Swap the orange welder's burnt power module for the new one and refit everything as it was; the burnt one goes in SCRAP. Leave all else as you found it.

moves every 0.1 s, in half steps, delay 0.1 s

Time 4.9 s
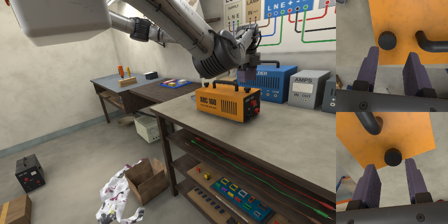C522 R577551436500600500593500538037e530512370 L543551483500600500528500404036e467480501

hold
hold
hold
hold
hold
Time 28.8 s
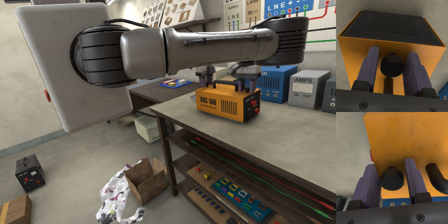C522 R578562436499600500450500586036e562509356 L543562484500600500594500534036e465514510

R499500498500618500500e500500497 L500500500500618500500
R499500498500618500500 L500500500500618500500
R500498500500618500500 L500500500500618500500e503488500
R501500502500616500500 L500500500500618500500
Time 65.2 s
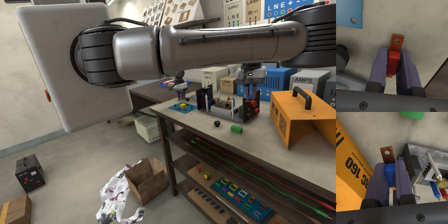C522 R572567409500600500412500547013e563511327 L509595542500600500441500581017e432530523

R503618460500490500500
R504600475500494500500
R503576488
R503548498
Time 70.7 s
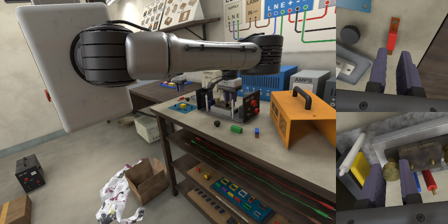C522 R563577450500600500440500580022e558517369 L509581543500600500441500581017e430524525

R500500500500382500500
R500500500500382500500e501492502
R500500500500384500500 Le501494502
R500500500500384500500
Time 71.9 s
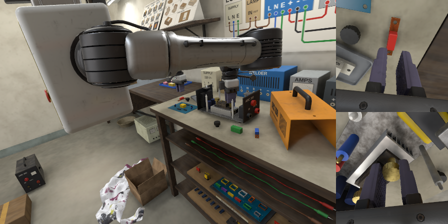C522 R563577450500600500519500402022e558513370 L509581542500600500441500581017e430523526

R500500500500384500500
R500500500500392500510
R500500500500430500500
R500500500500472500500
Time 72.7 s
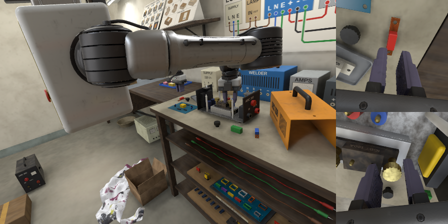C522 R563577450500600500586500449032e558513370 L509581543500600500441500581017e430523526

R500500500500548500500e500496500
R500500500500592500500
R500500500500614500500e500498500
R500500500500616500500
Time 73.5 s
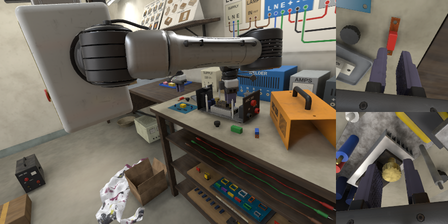C522 R563577450500600500474500403032e558514370 L509581542500600500441500581017e430523526

R500500500500618500500e500500500
R500500500500618500500
R501498502500618500500
R500500500500616500500e500504503
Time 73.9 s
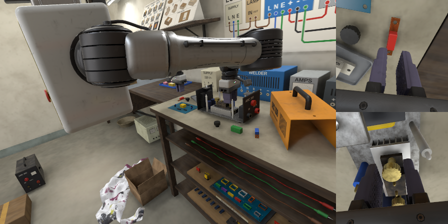C522 R563577450500600500410500457032e558515370 L509581543500600500441500581017e430523526

R500500500500618500500
R500500500500618500500
R500500500500618500500e499504496
R500502500500618500500
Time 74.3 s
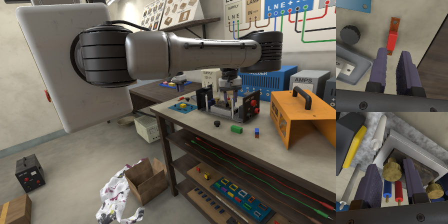C522 R563577450500600500408500540032e558516370 L509581542500600500441500581017e430523526

R500500500500618500500
R500500500500616500500e499504496
R500500500500618500500
R500500500500618500500
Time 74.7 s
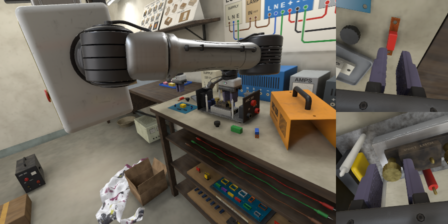C522 R563577450500600500470500595032e558517369 L509581543500600500441500581017e430523526

R500500500500618500500e499506496
R500500500502618499500
R500500500502618499500e500504497
R499500498500610500468
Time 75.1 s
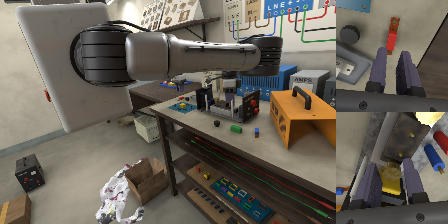C522 R563577450500600500553500585032e557518369 L509581542500600500441500581017e430523526

R500500500500570500500
R500500500500526500500
hold
hold
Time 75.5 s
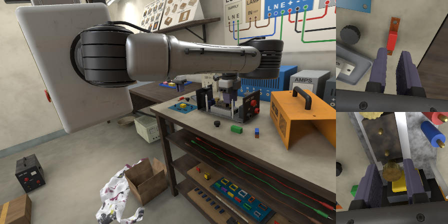C522 R563577450500600500583500556029e557519369 L509581542500600500441500581017e430523526

R500500500
R500500500500492500500
R500500500500452500500
R500500500500410500500e501490502
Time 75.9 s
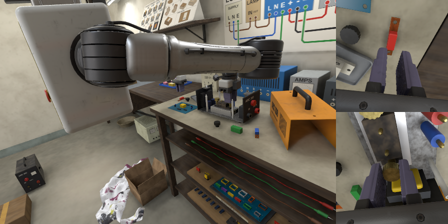C522 R563577450500600500582500557022e557519369 L509581543500600500441500581017e430523526

R500500500500388500500
R500500500500382500500
R500500500500382500500e502492499
R500500500500384500500
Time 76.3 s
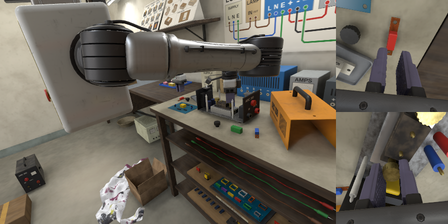C522 R563577450500600500511500599022e558517369 L509581543500600500441500581017e430523525

R500500500500382500500
R500500500500382500500e501490502
R500500500500382500500
R500500500500382500500
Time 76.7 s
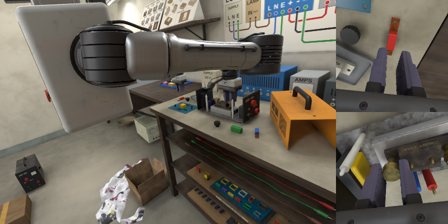C522 R563577450500600500432500573022e558516369 L509581543500600500441500581017e430523526

R500500500500382500500
R500500500500382500500e501492504
R500500500500382500500
R502500499500382500500
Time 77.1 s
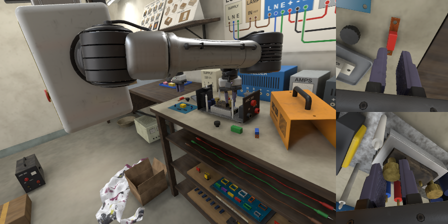C522 R563577450500600500400500497022e558515370 L509581542500600500441500581017e430523526

R502500499500382500500e500494497
R502500499500382500500
R500500500500382500500
R500500500500382500500e500496500
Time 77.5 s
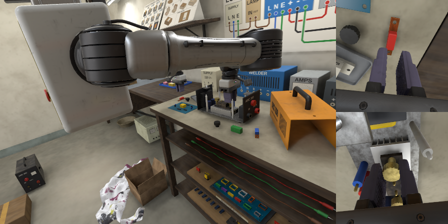C522 R563577450499600500429500429022e558514370 L509581543500600500441500581017e430523526

R500500500500382500500
R502500499502382499500e502490503
R500500500502382499500
R500500500500382500500
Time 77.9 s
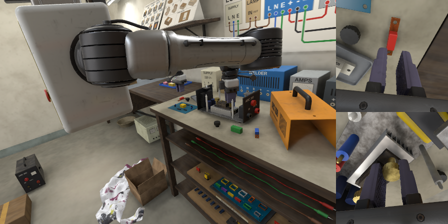C522 R563577450500600500518500402022e558512370 L509581543500600500441500581017e430523526

R500500500500382500500
R500500500500390500510e500494500
R500500500500430500500
R500500500500474500500
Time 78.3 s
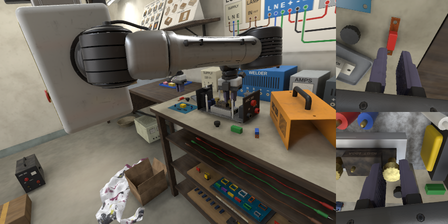C522 R563577450500600500579500439022e558512370 L509581542500600500441500581017e430523526

hold
hold
hold
hold
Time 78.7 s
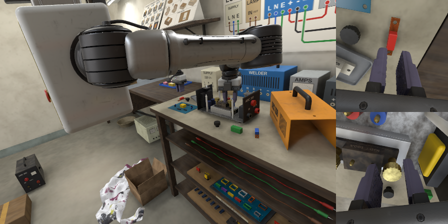C522 R563577450500600500586500448032e558512370 L509581543500600500441500581017e430523526

hold
R500500500500546500500
R500502500500594500500
R500502500500616500500e500500500
R500502500500618500500
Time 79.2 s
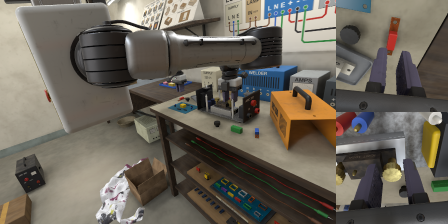C522 R563577450500600500547500412032e558513370 L509581542500600500441500581017e430523526

R500500500500618500500
R500500500500618500500
R500500500500618500500e500500500
R500500500500618500500
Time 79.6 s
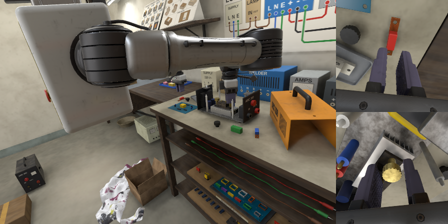C522 R563577450500600500463500407032e558514370 L509581542500600500441500581017e430523526

R500498500500616500500
R500500500500618500500
R500500500500618500500e500502500
R500500500500616500500
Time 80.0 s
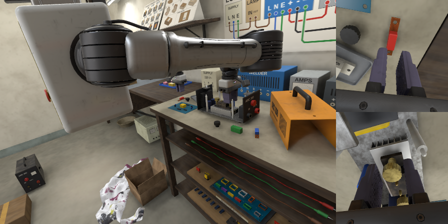C522 R563577450500600500405500467032e558515370 L509581542500600500441500581017e430523526

R500500500500616500500
R500500500500618500500e500504503
R500500500500618500500
R500500500500618500500
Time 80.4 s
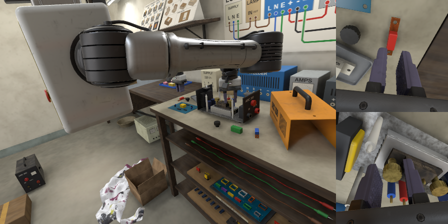C522 R563577450500600500413500550032e558515370 L509581542500600500441500581017e430523526

R500502500500618500500e499504498
R500500500500618500500
R500500500500616500500
R500500500501618502500e500506497
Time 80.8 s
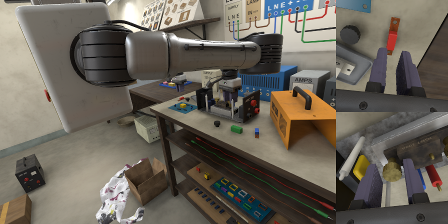C522 R563577450500600500481500598032e558517369 L509581543500600500441500581017e430523526

R500500500500618500500
R500500500500618500500
R500500500500616500500e499506498
R500500500500610500468 L500500500
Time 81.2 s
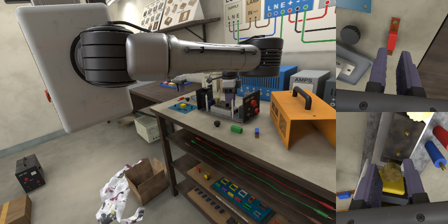C522 R563577450500600500562500579032e557518369 L509581543500600500441500581017e430523526

R500500500500570500500
R500502500500526500500
R500500500
hold
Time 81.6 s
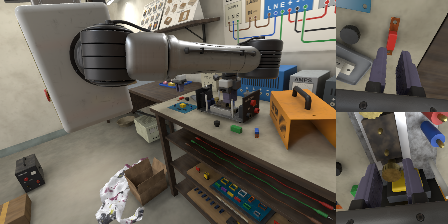C522 R563577450500600500583500556027e557519369 L509581542500600500441500581017e430523525

hold
R500498500500492500500
R500498500500452500500
R500498500500410500500e502492499
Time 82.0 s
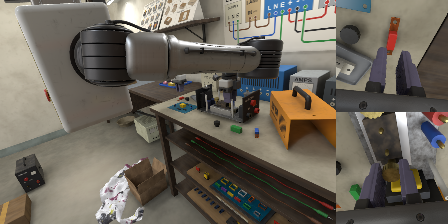C522 R563577450500600500575500567022e557519369 L509581542500600500441500581017e430523525

R500498500500388500500
R500498500500382500500e502488499
R500498500500382500500
R500498500500384500500
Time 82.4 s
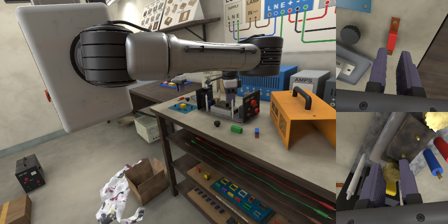C522 R563577450500600500511500599022e557518369 L509581543500600500441500581017e430523526

R500498500500382500500e502490499
R499498498500382500500
R499498498500382500500
R499498498500382500500e502490499
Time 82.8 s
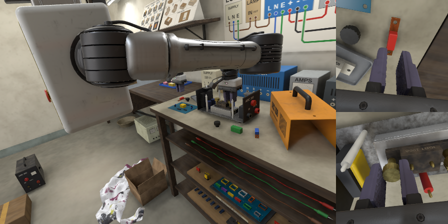C522 R563577450500600500425500566022e558516369 L509581543500600500441500581017e430523526

R499498498500382500500
R499498498500382500500
R499498498500382500500e501494502
R499498498500384500500
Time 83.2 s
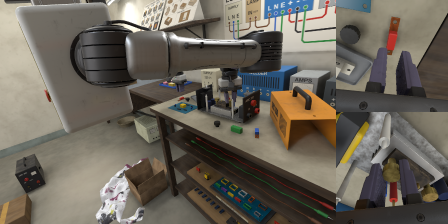C522 R563577450500600500401500486022e558515370 L509581543500600500441500581017e430523526

R500498497500384500500
R502498499500382500500e501492502
R502498499500382500500
R502498499500382500500
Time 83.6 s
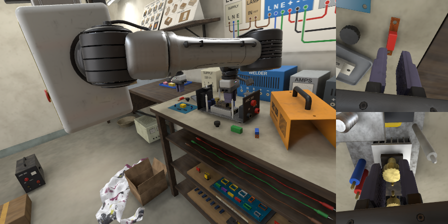C522 R563577450500600500446500416022e558514370 L509581542500600500441500581017e430523526

R502498499500382500500e500494497
R502498499500382500500
R502498499500382500500
R502498499500382500500e501494504
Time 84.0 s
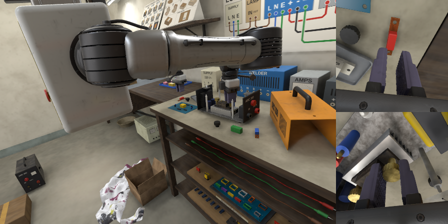C522 R563577450500600500528500404022e558513370 L509581543500600500441500581017e430523525

R502498499500382500500
R500498500502390499510
R500498500500430500500
R500498500500474500500
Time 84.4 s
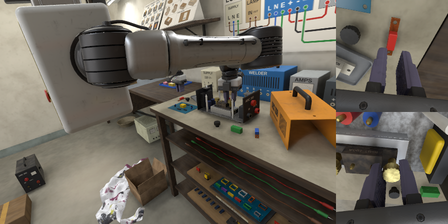C522 R563577450500600500585500447025e558513370 L509581542500600500441500581017e430523526

hold
R500502500500508500500
R500502500500548500500e500496503
R500502500500592500500
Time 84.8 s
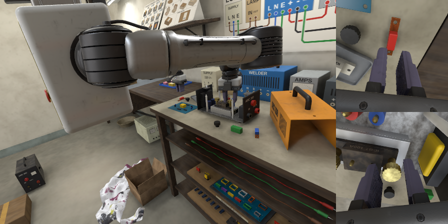C522 R563577450500600500578500437032e558512370 L509581542500600500441500581017e430523526

R500500500500614500500
R500502500500618500500e500504500
R500500500500618500500
R500500500500616500500
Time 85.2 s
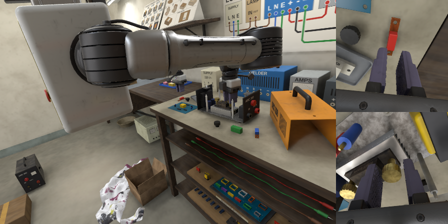C522 R563577450500600500516500401032e558513370 L509581542500600500441500581017e430523525

R500500500500616500500e500502500
R500500500500618500500
R500498500500618500500
R500500500500618500500e500502503
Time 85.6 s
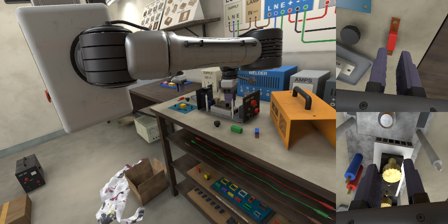C522 R563577450500600500428500430032e558514370 L509581542500600500441500581017e430523526

R500500500500618500500
R500500500500618500500
R500502500500618500500e499504496
R500500500500618500500
